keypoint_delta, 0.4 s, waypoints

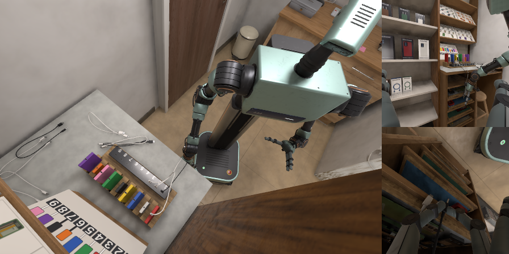R 88 1228 261, -16 92 -36, 98 20 8, 47, tips 0 -8 145, 12 103 129, -12 7 144. L 591 915 301, -88 -20 -44, -45 5 89, 126, tips 0 96 132, 12 -103 128, -12 -103 128. Base. Camera 1848, 11 90 43, 99 -12 0

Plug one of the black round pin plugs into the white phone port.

R514470529514504502487498500t500511495i500500500m500487493 L500500500t500500500i500500500m500500500 B500500500
